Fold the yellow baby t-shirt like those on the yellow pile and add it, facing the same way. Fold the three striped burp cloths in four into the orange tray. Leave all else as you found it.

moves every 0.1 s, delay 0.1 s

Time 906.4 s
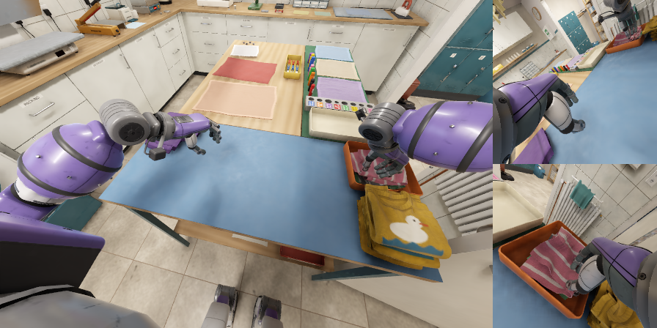C553 R602612327500600500600500496024t515527625i521567625m504566626r487567622e608536266 L471593336519597518430526434040t515481624i521426625m504426625r487425622e392573263

R499501491
R499496494500498500500
R498490498500495500500
R498485501500494500500
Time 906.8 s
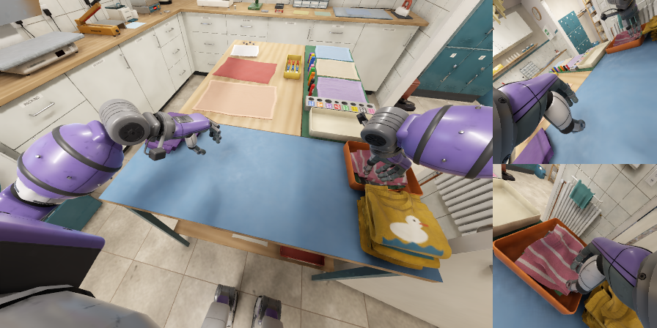C553 R602610324500600500600500500024t515527625i521567625m504566626r487567622e611535263 L471593336519597518430526434040t515481624i521426625m504426625r487425622e392573263

R496483502500495500500
R494482502500495500500
R492481503500495500500
R489481504500495500500
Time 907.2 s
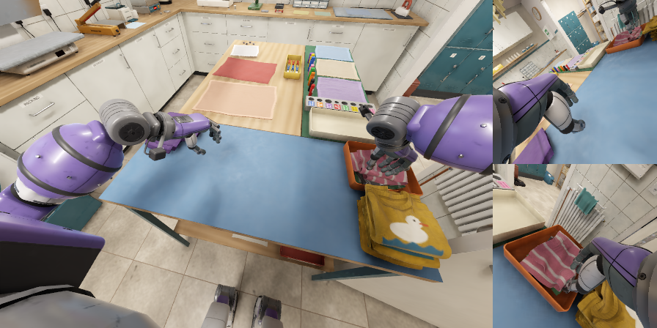C553 R599602325500600500600500507024t515527625i521567625m504566626r487567622e612532261 L471593336519597518430526434040t515481624i521426625m504426625r487425622e392573263

R487483505500495500500e497489505
R485485506499494500500
R483485507499494500500
R482488507500495500500
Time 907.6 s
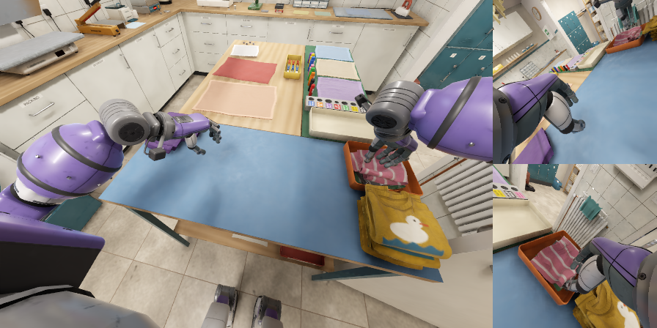C553 R593595327500600500599500515024t515527625i521567625m504566626r487567622e610528264 L471593336519597518430526434040t515481624i521426625m504426625r487425622e392573263

R482490507500495500500
R483492507500495500500
R484493506500495500500
R486495505500495500500
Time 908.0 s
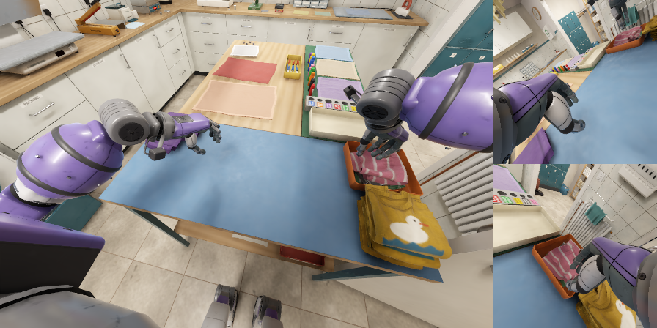C553 R587592330501600500598499522024t515527625i521567625m504566626r487567622e608527266 L471593336519597518430526434040t515481624i521426625m504426625r487425622e392573263

R488496504500495500500
R493498503
hold
hold
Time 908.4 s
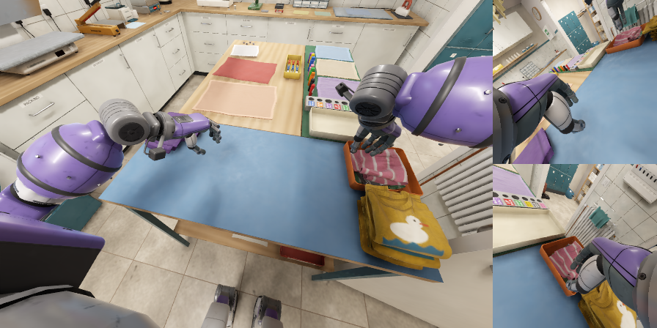C553 R583591331501600500596499527024t515527625i521567625m504566626r487567622e606526269 L471593336519597518430526434040t515481624i521426625m504426625r487425622e392573263

hold
R506501503500503501500t500505500i500495500m500495500r500495500
R511502506500506501500
R516502509500508500500t500502500i500498500m500499499
R517503510500508499500t500506498i500497499m500497499
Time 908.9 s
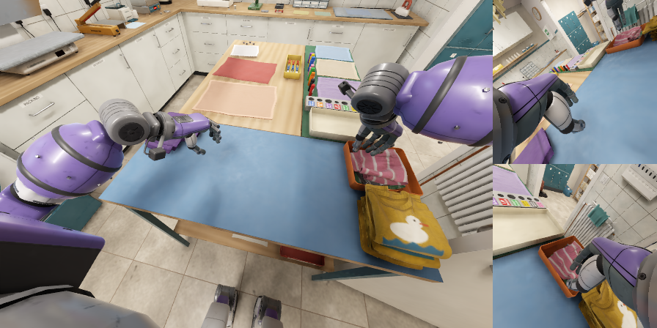C553 R585591332500600500597500523017t515531625i521563625m504563626r487563622e606526269 L471593336519597518430526434040t515481624i521426625m504426625r487425622e392573263

R519504510500508500500t500501500i500499500m500499500e497500503
R520505511501507500500
R521506512501507500500
R522510512500508500500
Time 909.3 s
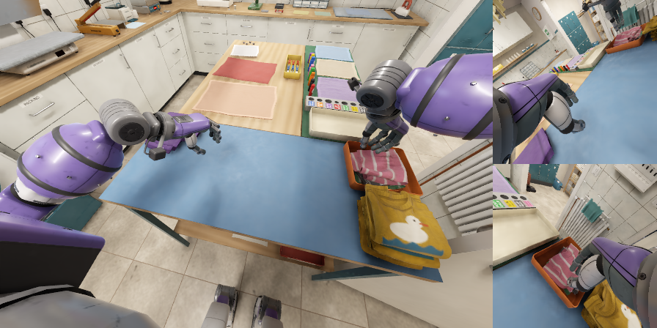C553 R594593338500600500599500510014t515533624i521562625m504561625r487562622e604528271 L471593336519597518430526434040t515481624i521426625m504426625r487425622e392573263

R521511512500508500500
R521513511500508499500
R519515510500508499500
R517518509500508500500
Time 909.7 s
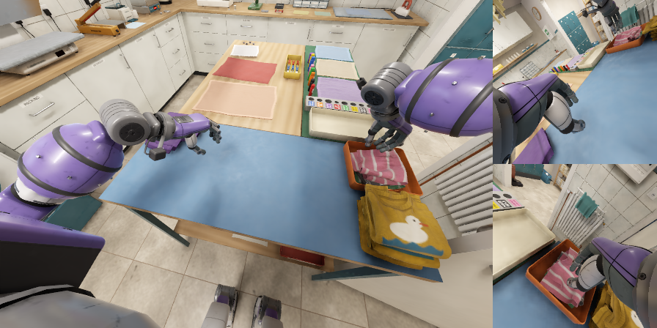C553 R602597342500600500600500500014t515533624i521562625m504561626r487562622e602531273 L471593336519597518430526434040t515481624i521426625m504426625r487425622e392573263

R514520507501507500500
R512521506501507500500
R508520504501505499500
R506519503500503499500
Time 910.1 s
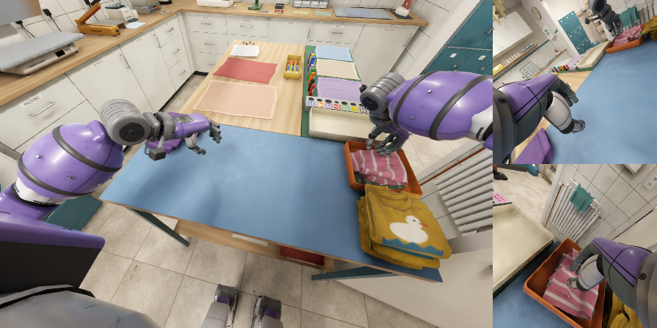C553 R608606345500600500599500489014t515533624i521562625m504561626r487562622e598536277 L471593336519597518430526434040t515481624i521426625m504426625r487425622e392573263

R504518502e493507505
R502515501
R500509500
hold
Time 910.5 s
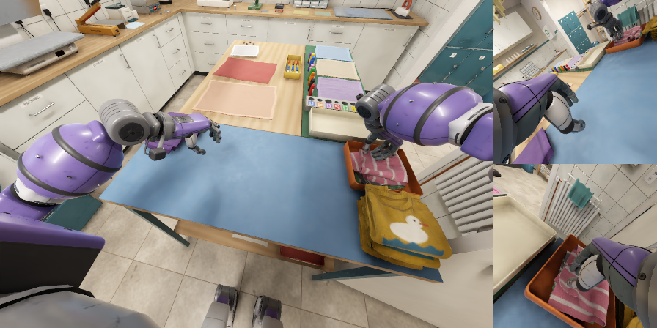C553 R610614346500600500599500486014t515533624i521562625m504561626r487562622e595540279 L471593336519597518430526434040t515481624i521426625m504426625r487425622e392573263

hold
hold
R502500500t500494500i500505500m500505500r500505500
R504500500t500489500i500511500m500511500r500511500
